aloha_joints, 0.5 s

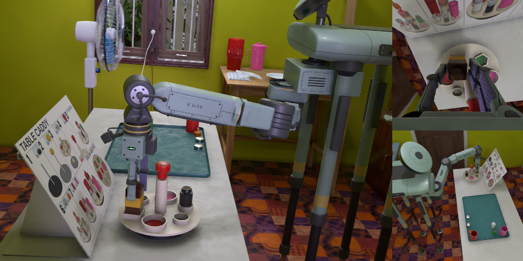R joints -76 102 84 65 82 101 20, 686 426 914, 0 0 -100, -18 -98 0, 48. Torso joints 592. Base. Camera 606 1415 1401, -6 -95 -31, -100 4 7
[-1.332, 1.778, 1.459, 1.139, 1.424, 1.755, 0.345, 0.40, 0.592, 0.000, 0.000, 0.000]

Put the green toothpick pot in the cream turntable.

[-1.278, 1.859, 1.423, 1.075, 1.378, 1.830, 0.315, 0.38, 0.592, 0.000, 0.000, 0.000]
